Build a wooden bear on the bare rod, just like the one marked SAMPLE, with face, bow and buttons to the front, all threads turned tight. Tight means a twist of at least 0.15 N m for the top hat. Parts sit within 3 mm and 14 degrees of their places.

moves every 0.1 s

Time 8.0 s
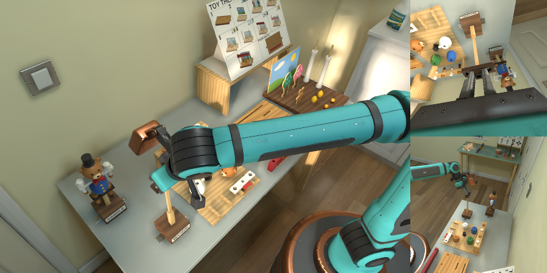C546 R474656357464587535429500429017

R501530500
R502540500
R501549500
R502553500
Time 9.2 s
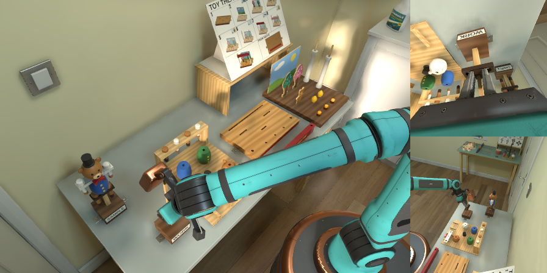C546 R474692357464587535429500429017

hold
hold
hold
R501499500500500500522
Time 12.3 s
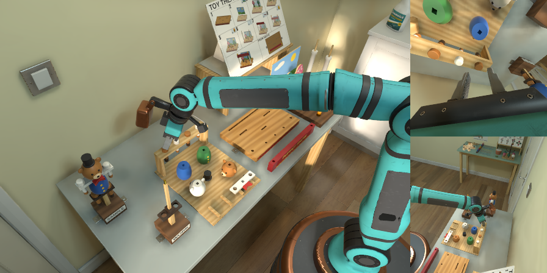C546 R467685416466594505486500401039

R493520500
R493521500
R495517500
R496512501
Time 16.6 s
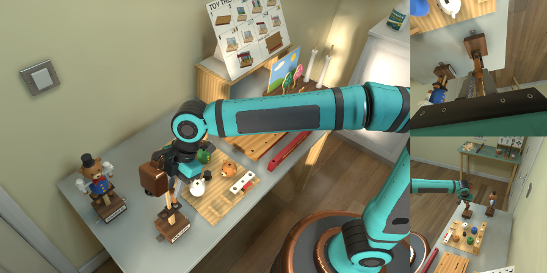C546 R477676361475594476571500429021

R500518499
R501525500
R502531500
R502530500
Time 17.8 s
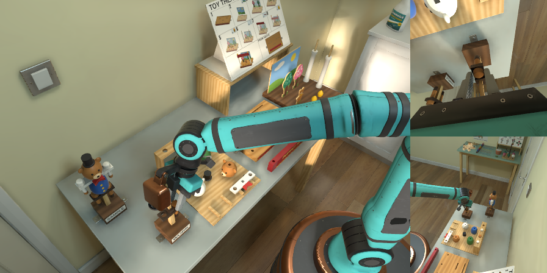C546 R476692361475594475571501429026

hold
hold
hold
hold
R501488501500501500500
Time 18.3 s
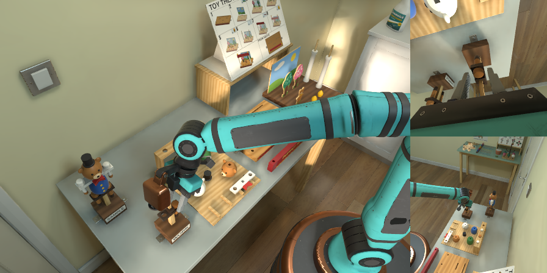C546 R476693361475594475571500429040

R500476504500503500500
R496458513500511500500
R492448525501520500500
R494452546501532499500
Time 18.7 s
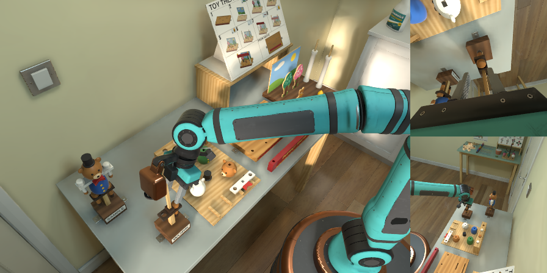C546 R475682365473594478563500423040

R501466565501541499500
R511484580500546500500
R518495586500548500500
R521503589500548500500
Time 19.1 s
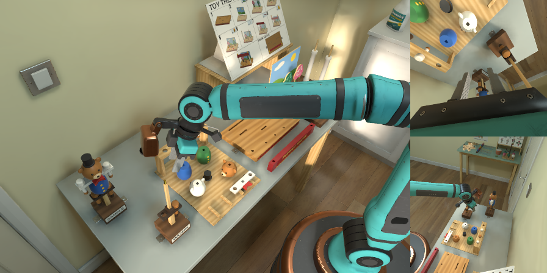C546 R476674388467594493520499402040

R522506590501548500500
R521509587501547500500
R520511582502544500500
R515515569501537500500
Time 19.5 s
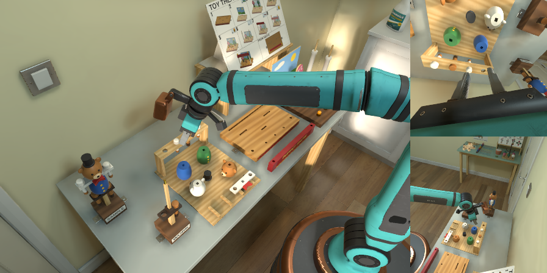C546 R483677417468594510467499406040

R511519556501529500500
R506520539501519500500
R503517525502512500500
R502511512
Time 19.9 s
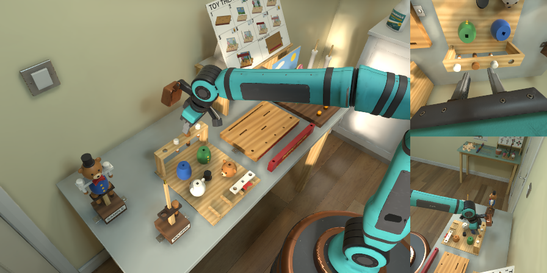C546 R485683432472594519443499418040

R501504505501502500500
hold
hold
hold
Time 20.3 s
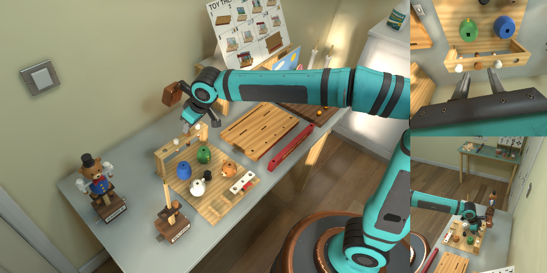C546 R485684433472594520441500419040

hold
R499506501
R498514503
R496520505
R495521505
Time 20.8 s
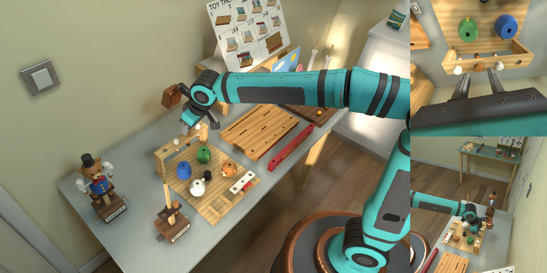C546 R484688434472594520441500419040

R496517504
R497513503
R499507501
hold
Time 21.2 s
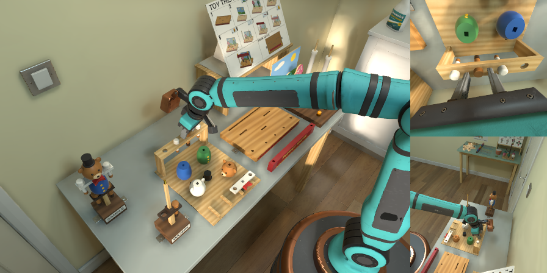C546 R483693435472594520441500419040

hold
R501499500
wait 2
R501498500500500500460
hold
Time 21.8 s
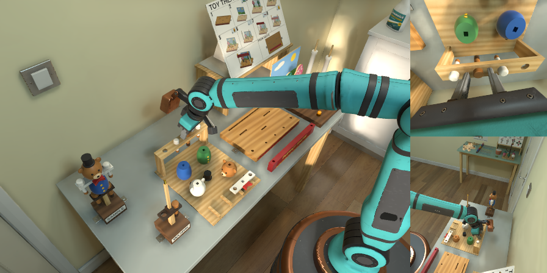C546 R482694435472594520441500419034

hold
hold
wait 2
R502490500
R502479500
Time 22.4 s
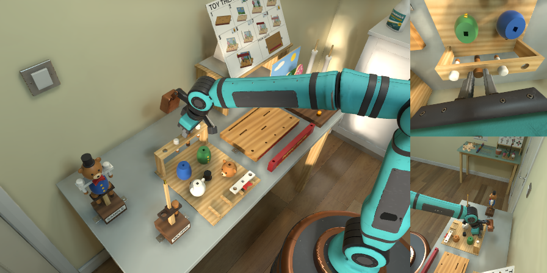C546 R482693435472594520441500419021

R501466500
R501459500
R501458500
R501461498500501500500
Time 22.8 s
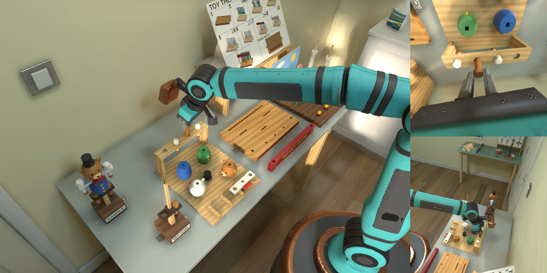C546 R482682436472594520441500419021

R499463492500505500500
R495464483500511500500
R488469465500522500500
R482476448500532500500
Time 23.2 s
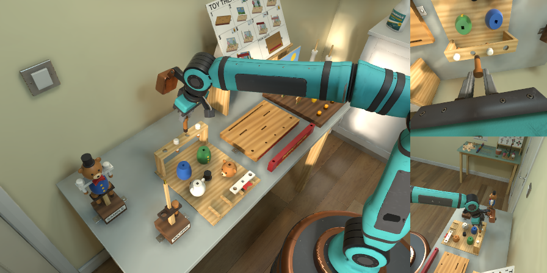C546 R481670431475594523433500426021

R477486434500539500500
R475492428500543500500
R475496426499544500500
R476498425499545500500
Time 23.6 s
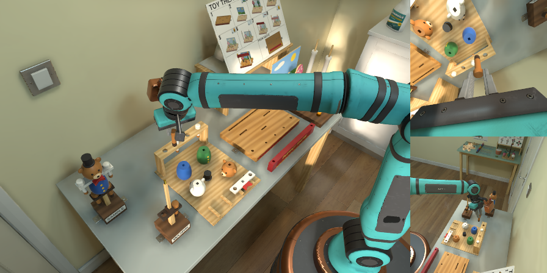C546 R474667412485594531409500458021

R477500424499545500500
R478502423499546500500
R480504422499546499500
R482506422499546499500
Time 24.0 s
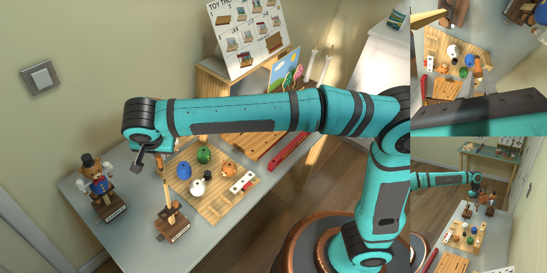C546 R465667383504594534401499515021

R490510426499543499500
R499512433499540500500
R513514448499533500500
R522514462499526499500
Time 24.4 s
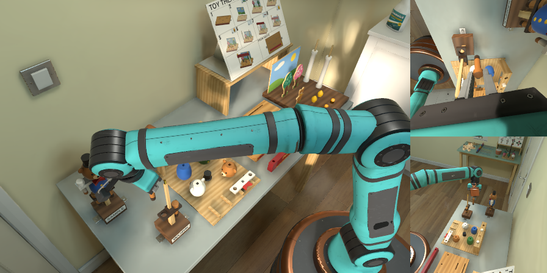C546 R462670363517594529416499554021

R524513477499517499500
R519509487499511499500
R512505494
hold
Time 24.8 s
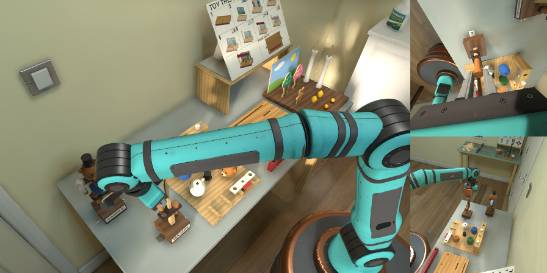C546 R469675355523594525429500570021

R503500499
hold
hold
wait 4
R502503500
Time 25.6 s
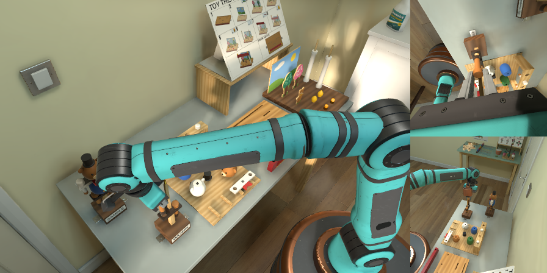C546 R470675354524594524429500571021

R503508500
R503513500
R502517500
R502524500
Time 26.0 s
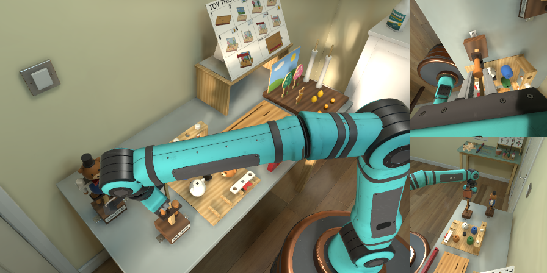C546 R470679354524594524429500571021

R501531500
R501530500
R501524500
R502517500
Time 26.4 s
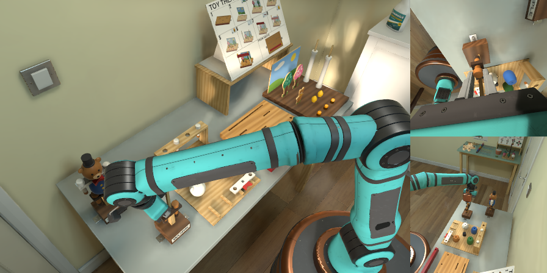C546 R470689354524594524429500571021

R502511500
R501507499
R501502499
hold
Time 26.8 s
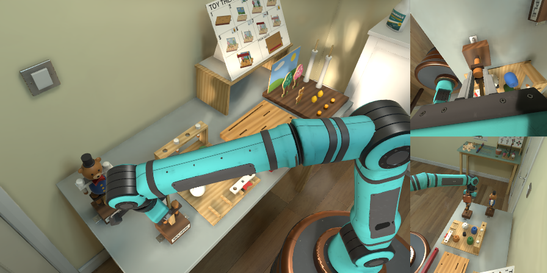C546 R470692354524594524429500571021

hold
R501499500500500500540
R501499500500500500540
R501499500500500500540
